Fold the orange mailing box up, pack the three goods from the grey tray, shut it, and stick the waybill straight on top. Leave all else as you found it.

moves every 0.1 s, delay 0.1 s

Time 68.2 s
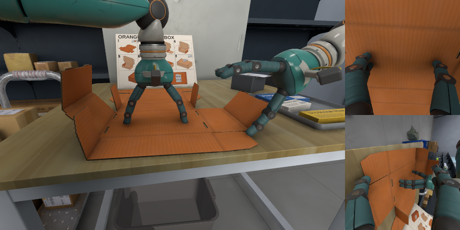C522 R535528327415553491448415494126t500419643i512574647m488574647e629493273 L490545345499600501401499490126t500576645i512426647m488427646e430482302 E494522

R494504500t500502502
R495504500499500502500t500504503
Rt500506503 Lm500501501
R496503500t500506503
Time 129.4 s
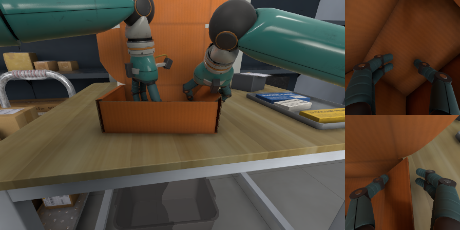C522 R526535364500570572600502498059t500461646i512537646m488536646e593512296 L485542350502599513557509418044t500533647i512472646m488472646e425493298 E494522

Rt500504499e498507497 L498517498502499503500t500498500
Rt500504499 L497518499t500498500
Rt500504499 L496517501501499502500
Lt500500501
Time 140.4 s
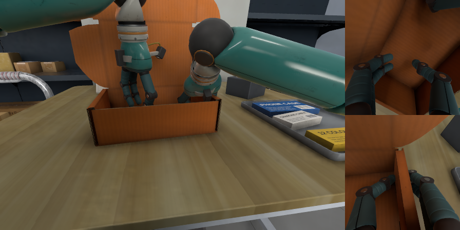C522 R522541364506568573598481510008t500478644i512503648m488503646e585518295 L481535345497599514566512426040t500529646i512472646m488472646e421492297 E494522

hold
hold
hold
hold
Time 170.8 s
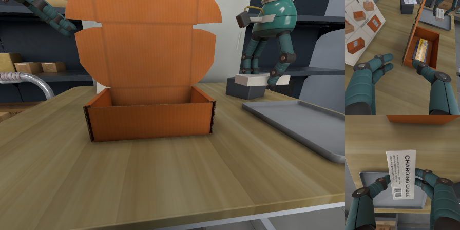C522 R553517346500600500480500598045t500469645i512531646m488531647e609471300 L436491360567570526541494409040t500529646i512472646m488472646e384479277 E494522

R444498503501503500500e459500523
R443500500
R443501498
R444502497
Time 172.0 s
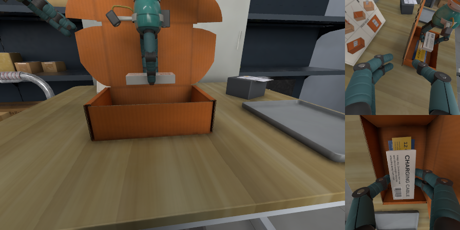C522 R490517346500600500486500599045t500469645i512531646m488531647e556472316 L436490360567570526541494409040t500529646i512472646m488472646e384479278 E494522

hold
hold
R500515501
R500530502
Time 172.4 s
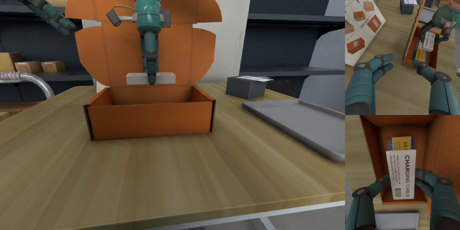C522 R490518346500600500485499599045t500469645i512531646m488531647e557473316 L436490360567570526541494409040t500529646i512472646m488472646e384479278 E494522

R500534501
R500529500
R500523500
R500516500
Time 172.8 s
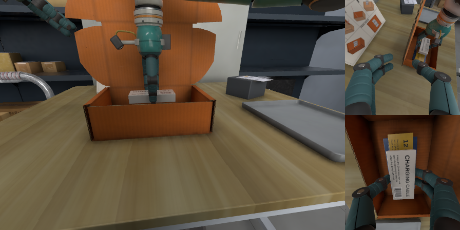C522 R490530347500600500485500599045t500469645i512531646m488531647e557479316 L436490360567570526541494409040t500529646i512472646m488472646e384479278 E494522

R500509500
hold
hold
hold
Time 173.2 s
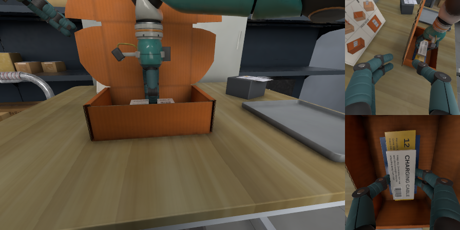C522 R490535347500600500485500599045t500469645i512531646m488531647e557481315 L436490360567570526541494409040t500529646i512472646m488472646e384479278 E494522

R501498500t500505499i500496499m500496499
R501496500t500501500i500499500m500499500
R500491500t500498500i500502500m500502500
R500484500t500497500i500503500m500503500
R501470499t500497500i500504500m500504500e501482502
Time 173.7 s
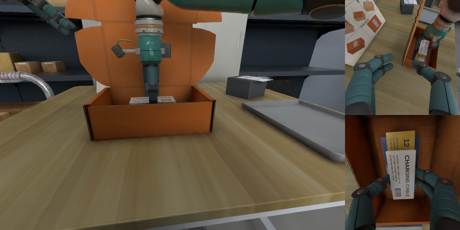C522 R490531347500600500485500599049t500466645i512533647m488533647e557480315 L436490360567570526541494409040t500529646i512472646m488472646e384479278 E494522

R505460498499501501500t500496500i500504500m500504500e507477502
R519461500499502506500
R534469503500503511500
R544474506500505514500
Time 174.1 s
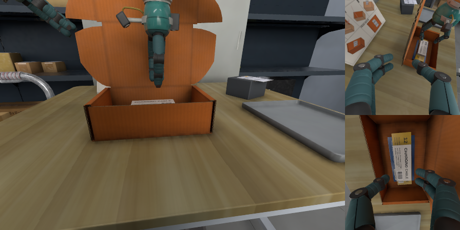C522 R495517347494600500488499599056t500463645i512536646m488536647e562473316 L436490360567569526541494409040t500529646i512472646m488472646e385479278 E494522

R549477506499505515500t500499500m500501500
R550478506499505515500
R549478506500505515500
R549478506500505516500
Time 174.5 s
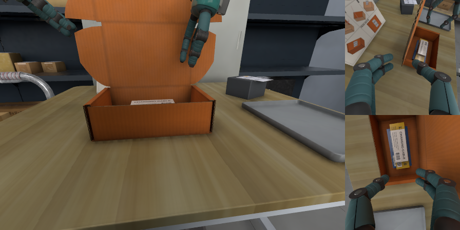C522 R515506349472596501496497600057t500462645i512536646m488537647e587474311 L436490360567569526541494409040t500529646i512472646m488472646e384479278 E494522

R549478507499504516500e549497473
R544480510499504515500e539497475
R537481515499505515500
R525484525498506516500
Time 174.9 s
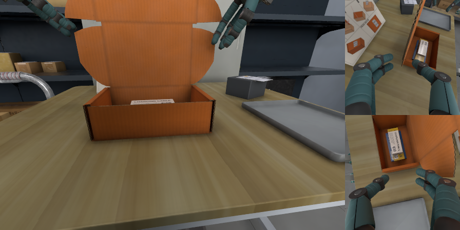C522 R534497353451587504503497600057t500462645i512536646m488537647e608474301 L436490360567569526541494409040t500529646i512472646m488472646e384479278 E494522

R512486536497506516500
R500489544496505516500
R494491545496505515500
R494495529497504510500
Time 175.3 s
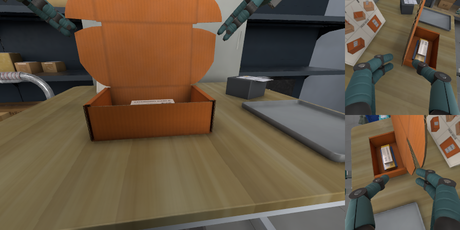C522 R538490371430571505512505599057t500462645i512536646m488537647e603476304 L436490360567570526541494409040t500529646i512472646m488472646e384479277 E494522

R497498511
hold
hold
hold
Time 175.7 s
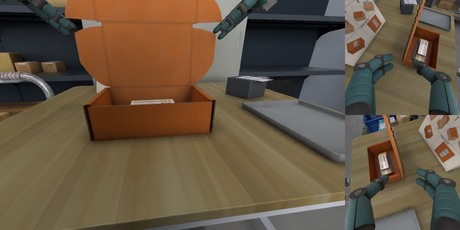C522 R537490374428569505514507599057t500462645i512536646m488537647e601476305 L436490360567570526541494409040t500529646i512472646m488472646e384479278 E494522

R493508500501500500500t500504500i500496500m500496500 L507508501501500500500t500495500i500503501m500504501
R485515499t500512500i500488500m500488500 L515515502i500504501
R481519499501500500500i500488500m500488500 L519519503501501500500t500495500i500504500m500505500
R482517499502500500500t500512500i500488500m500488500 L517517504502501500500t500499500i500502500m500501500
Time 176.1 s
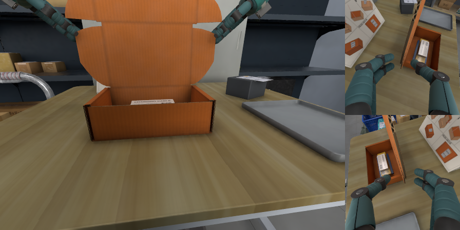C522 R532495374428569506513505599040t500471645i512528647m488528647e600479305 L441495360567569526541495409032t500525646i512475647m488476647e385482278 E494522

R489511499t500503500i500498500m500498500 L511511502t500492498i500506498m500506498
Rt500506499i500495499m500495499 Lt500498500i500503500m500503500
Rt500501500i500499500m500499500 Lt500493498i500505499m500506499
Rt500504499i500496499m500496499 Lt500502501i500500501m500500501
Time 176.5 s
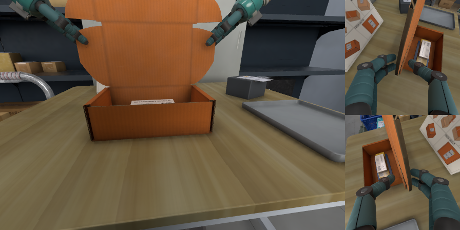C522 R529498373428569507514504599028t500477645i512522646m488523646e600481305 L444498361567569527541496409024t500520645i512479646m488480646e386484278 E494522

Rt500503500i500497500m500497500 Lt500497500i500503500m500503500
Rt500504500i500496500m500496500 Lt500497501i500504500m500504500
Rt500503501i500496501m500496501 Lm500505500
Rt500503501i500496501m500496501 Lt500496500i500504500m500505500
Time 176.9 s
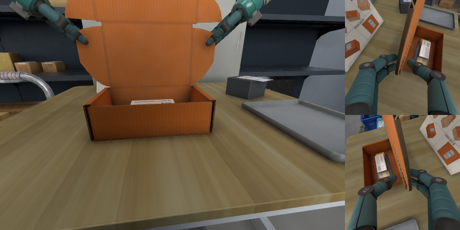C522 R529498373428569507514504599022t500480645i512519646m488520646e600481305 L444498361567569527541496409018t500518645i512482646m488483646e386484278 E494522

Rt500504500i500496500m500495500 Lt500495500i500504500m500504500
Rt500505500i500494500m500494500 Lm500505500
Rt500505500i500494500m500494500 Lt500496500i500504500m500505500
Rt500505500i500495500m500495500 Lt500496500i500504500m500505500
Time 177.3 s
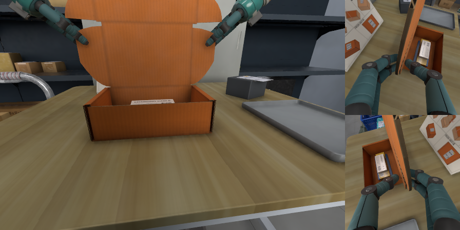C522 R529498373428569507514504599011t500486645i512513647m488513647e600481305 L444498361567569527541496409008t500512645i512487646m488489647e386484278 E494522

Rt500505500i500494500m500494500 Lt500496500i500504500m500505500
Rt500505500i500494500m500494500 Lt500501500i500504500m500501500
Rt500505500i500494500m500499500 Lt500501500i500504501
Rt500501500i500499500m500497499 Li500504500m500500499
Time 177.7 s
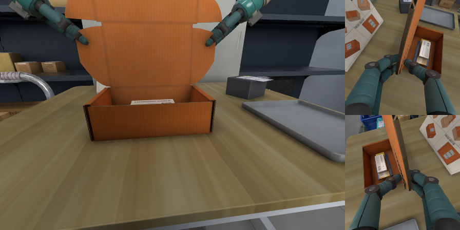C522 R529498373428569507514504599001t500490646i512507647m488510648e600481305 L444498361567569527541496409004t500512646i512491646m488490647e386484278 E494522

Rt500505497i500497498m500494497 Li500505500
Rt500509495i500494496m500489495 Lt500496499i500502499m500504499
Rt500512493i500491495m500488494 Lt500491497i500504498m500507498
Rt500511494i500493496 Lt500487494i500506496m500511496
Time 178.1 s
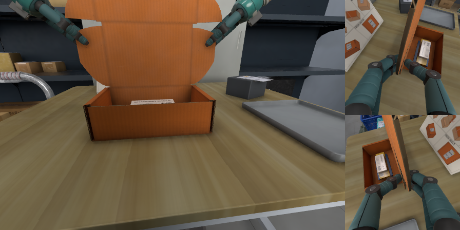C522 R529498373428569507514504599000t500491645i512505646m488509647e600481305 L444498361567569527540496409001t500510645i512495646m488491647e386484278 E494522

R500500499500501500500t500511495i500493497 L500500499500499500500i500507496
R501500493502506500500m500489496 L501500493502494501500t500488494i500508496m500512495
R501500486503512500500 L502500486503488501500t500489495
R499499483502515500500e529500480 L505499483502486500500i500507497
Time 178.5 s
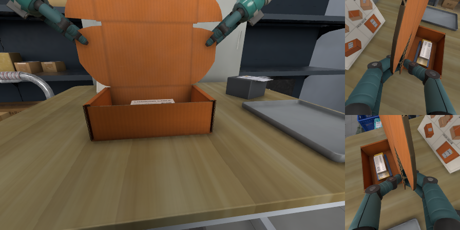C522 R529498372428569513519502598000t500492645i512505646m488509647e602482303 L444498359565569532546498411000t500509645i512495645m488491647e384484276 E494522

R497499484501515500500 L508499485501485500500e484494481
R495500485500515500500 L510499487500485499500
R493500484501515501500 L512500487500485499500
R489503480505515502500m500487495 L516502484504485499500
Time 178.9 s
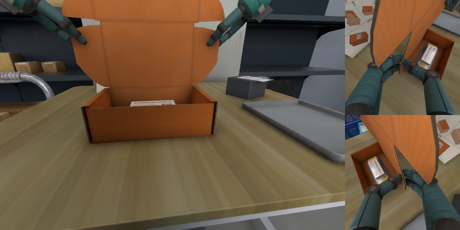C522 R528498365435569532544500590000t500493644i512507646m488509647e615480294 L447498352554569549567500426000t500508644i512494646m488492647e376482266 E494522

R487505476509516503500 L520505480509485499500
R486508474510516504500i500489496m500490496 L522508478511485500500i500511496
R484510476510516504500 L522509480511484500500i500512495m500508497
R479509481508520504500 L526509487508480498500i500511496
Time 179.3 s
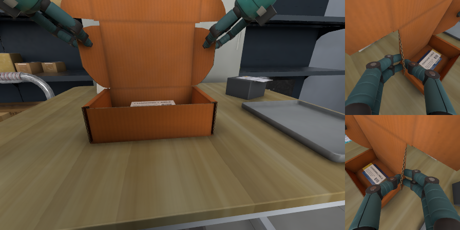C522 R524499355443560556565490576000t500492645i512510647m488506646e621481288 L454500345539560570583510445000t500509645i512491646m488495645e373484261 E494522

R475510484507523505500i500488496m500494498 L529511491507478497500
R483519480512515506500 L522520486513485498500m500504498
R494530473519505505500i500485494m500496498 L514532476519495501500
R501539472522496502500 L507541472521504505500t500488494m500507497e495544461
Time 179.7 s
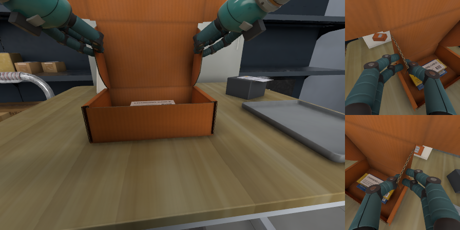C522 R519505346454542578581484556001t500491645i512514648m488506646e618497286 L460505337522542588593516468001t500509645i512486648m488495645e379500263 E494522

R502539478521492499500 L504541477520508507500e492534455
R500526488513494498500 L504529488512507505500
R498511495 L504513496
hold
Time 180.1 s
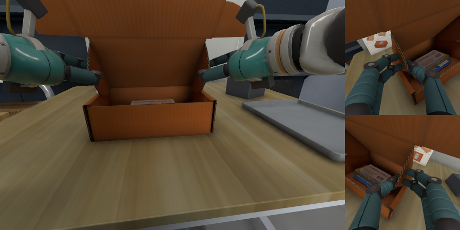C522 R521515340450526582578472556002t500492645i512515648m488506646e622507274 L461514331526525593590528467002t500509645i512485648m488494646e377509250 E494522

hold
R496501501t500508496i500486495m500496498
R496501500t500503499i500495499m500499500
R495500500t500499500i500501500m500501500
R496500500500498499500t500498500i500502500m500502500
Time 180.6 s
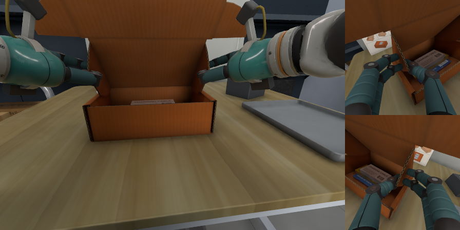C522 R520515339449526582578472557003t500491645i512517648m488507647e622508274 L461515331526525593590527467002t500509645i512485648m488494646e377510250 E494522

R497499501t500496500i500502500m500503500
R498499499499497500500t500496499i500501499m500504499
R503500492494488505500t500487500i500507498m500513500
R509501483489478510500t500480500i500515497m500521500e535457474
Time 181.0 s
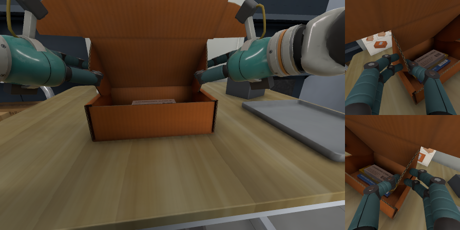C522 R520515337442527577574477564016t500485645i512525649m488512646e625504272 L462515331527525593590527467002t500509645i512486648m488495646e377510250 E494522

R514501480488472510500t500481500i500516496m500521500e535441474
R516500483490472507500i500514497m500517500
R517498491496477501500t500494500i500502500m500508500
R516498498502484496500i500495501m500502500
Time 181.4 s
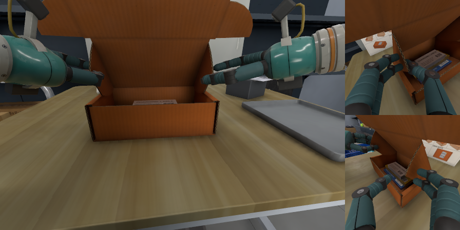C522 R525515329416529546546494588053t500467645i512540645m488534647e636477266 L462515331527525593590527466001t500509645i512486648m488495646e377510250 E494522

R515498502505488493500
R515498502505489492500
R515498502505489492500
R515500502505489492500
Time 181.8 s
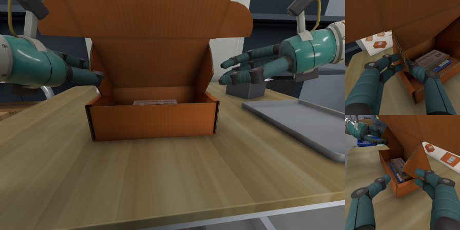C522 R532514330413535534530483594050t500466645i512534646m488534646e634461267 L462515331527525593590527466001t500509645i512486648m488495645e377510250 E494522

R517500502506487490500
R524498502509480486500
R532496503512474481500
R533491505514470478500
